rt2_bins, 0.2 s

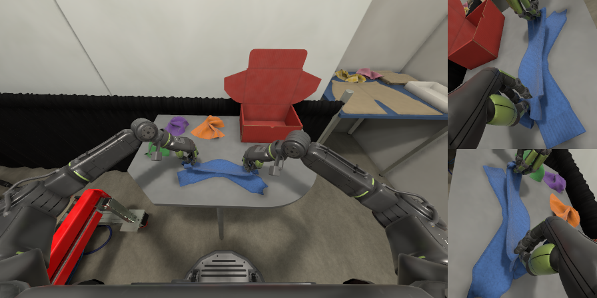R 442 -110 857, 0 0 -100, 55 84 0, 0, tips 11 51 119, 21 53 125, 5 58 126, -12 51 122, -28 52 109. L 485 147 856, 0 0 -100, -37 93 0, 0, tips 16 -50 120, 27 -59 125, 4 -57 124, -13 -53 122, -28 -54 109. Base. Head 0 48. Camera 102 0 1361, 67 0 -74, 0 -100 0

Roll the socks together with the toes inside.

0 128 128 128 128 128 128 255 128 128 128 128 128 128 128 128 128 128 128 128 128 128 128 128 128 128 128 128 128 255 128 128 128 128 128 128 128 128 128 128 128 128 128 128 128 128 128 128 128 128
